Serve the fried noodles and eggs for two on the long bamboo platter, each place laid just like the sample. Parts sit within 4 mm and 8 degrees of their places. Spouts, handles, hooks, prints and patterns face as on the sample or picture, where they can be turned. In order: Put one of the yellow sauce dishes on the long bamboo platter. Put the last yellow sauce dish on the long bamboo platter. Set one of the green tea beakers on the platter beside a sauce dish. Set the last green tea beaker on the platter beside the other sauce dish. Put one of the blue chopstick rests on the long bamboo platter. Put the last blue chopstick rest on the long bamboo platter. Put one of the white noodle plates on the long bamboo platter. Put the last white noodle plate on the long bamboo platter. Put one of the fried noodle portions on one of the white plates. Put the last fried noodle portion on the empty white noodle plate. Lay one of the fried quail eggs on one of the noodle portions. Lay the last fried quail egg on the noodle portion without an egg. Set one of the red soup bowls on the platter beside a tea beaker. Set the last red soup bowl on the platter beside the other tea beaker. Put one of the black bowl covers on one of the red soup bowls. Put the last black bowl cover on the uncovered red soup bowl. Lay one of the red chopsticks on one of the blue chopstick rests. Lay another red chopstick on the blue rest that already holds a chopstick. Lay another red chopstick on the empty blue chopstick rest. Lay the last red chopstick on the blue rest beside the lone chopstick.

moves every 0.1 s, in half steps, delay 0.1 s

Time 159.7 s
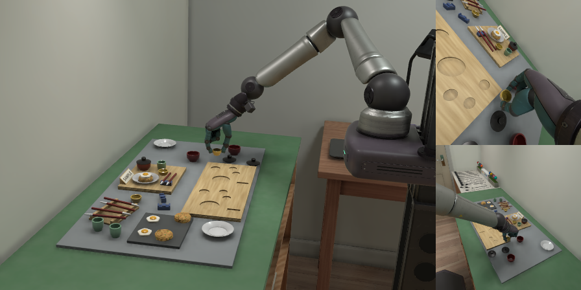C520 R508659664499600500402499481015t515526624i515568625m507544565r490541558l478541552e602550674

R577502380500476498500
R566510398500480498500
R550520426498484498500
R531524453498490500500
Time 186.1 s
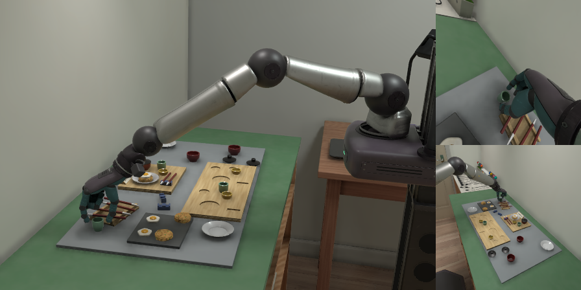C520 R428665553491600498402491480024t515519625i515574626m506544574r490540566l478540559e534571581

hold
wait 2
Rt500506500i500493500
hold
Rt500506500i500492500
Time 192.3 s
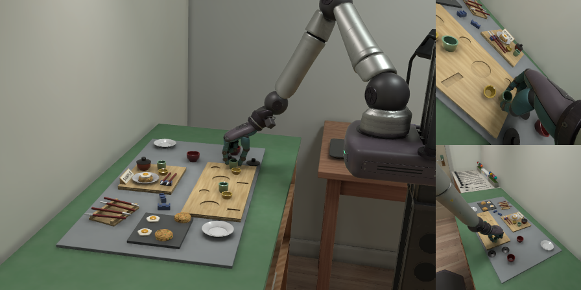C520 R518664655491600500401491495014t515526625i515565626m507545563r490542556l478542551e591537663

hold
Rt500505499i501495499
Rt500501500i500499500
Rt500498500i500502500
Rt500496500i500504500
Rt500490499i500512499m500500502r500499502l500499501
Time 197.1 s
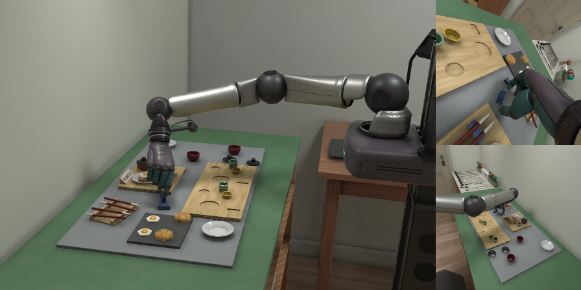C520 R465666597487599496528500404028t514517625i515577626m506544574r490540566l478539560e545599646

hold
hold
hold
hold
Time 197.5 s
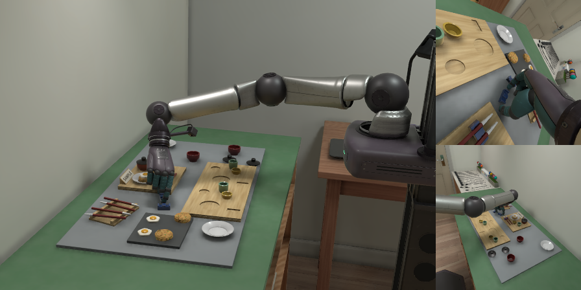C520 R465668597487599496528500404028t514517625i515576626m506544574r490540566l478539560e545600646

Rt500505500i500494500
hold
Rt500505500i500494500
Rt501505500i500494500
Ri500494500
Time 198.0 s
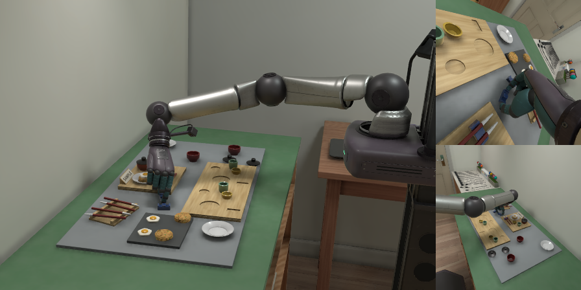C520 R465668597487599496528500404020t515522625i515570626m506544574r490540566l478539560e545600646

Rt500502499i500497499
Rt500506498i501493498m500500499r500500498l501500498
Rt500508498i501492498m500500497r500500497
R506490499500504500500r500500497l501500497
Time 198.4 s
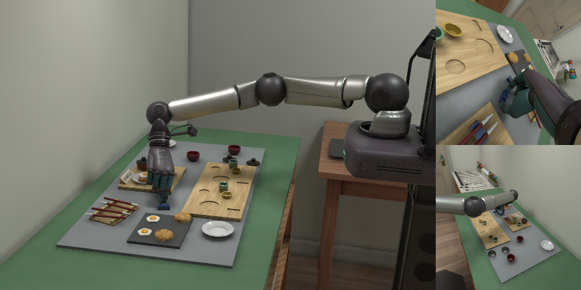C520 R465668597487599496528500404019t515523624i515569625m506544572r490540564l479539558e545600646

R511472498500508500500m500500497r500500497
R521456494498522498500m500500497r500500497l500500498
R539452487499544496500t501508499m500500497r500500497l500500498e550472568
R557460478497564493500
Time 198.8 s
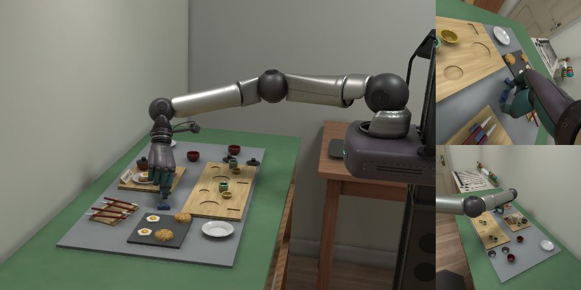C520 R467663597487599497519500402018t515523624i515569625m506544568r490540561l479539555e548597651

R570472474497580493500m500500497r500501498l500501498
R576482471497586493500
R581492470497590493500e568406559
R579496468497588495500t501507499m500501499r500501499l500501499e548380529
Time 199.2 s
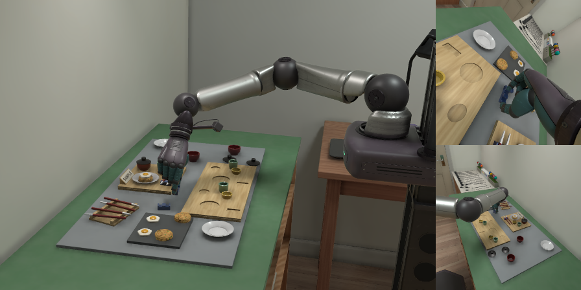C520 R478659593491600502475500403018t515523624i515569625m506544566r490541559l479540553e560587664

R575498469499582496500e527356497
R568498472498574498500e506328456
R555498478498558498500r499501499
R540498483498544500500
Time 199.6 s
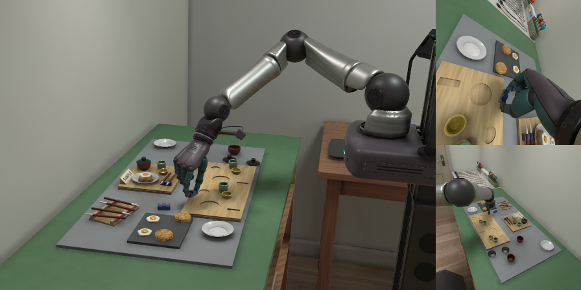C520 R489660589494600506438501422019t515523624i515569625m506545565r490542558l478541553e563563661

R528500489498532500500
R522500492500524500500
R529508487499520496500e470388356
R531508487499518494500
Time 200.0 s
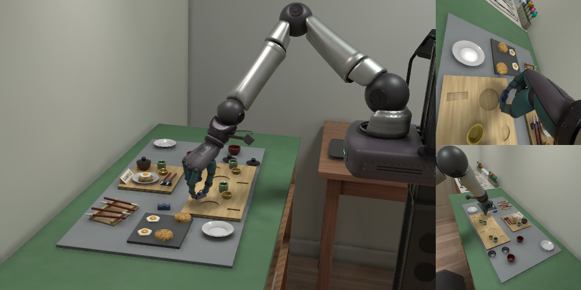C520 R493660587495600506427501432019t515523624i515569625m506545565r490542558l478541553e559543644

R522496492500520498500e477396292
R513486496502522502500
R513484498501526504500
R523490494504538503500
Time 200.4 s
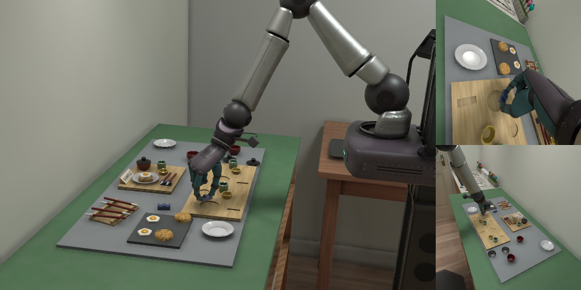C520 R496660585497600507420501440019t515523624i515569625m506545565r490542558l478541553e556530615

R538496491504548501500
R548496484506558501500
R556496482506566503500
R561496481508572503500
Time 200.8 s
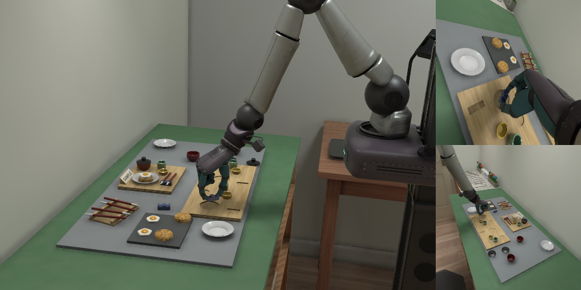C520 R503660583499600509406502465019t515523624i515569625m506545565r490542558l478541553e559525589

R565498479508576503500
R565500479509578504500
R558510482508566503500
R545518486508552503500
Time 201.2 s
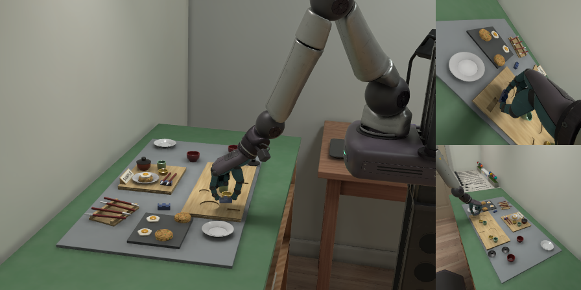C520 R512660580502599512400501504019t515523624i515569625m506545565r490542558l478541553e571528558

R530520491504532503500
hold
hold
hold
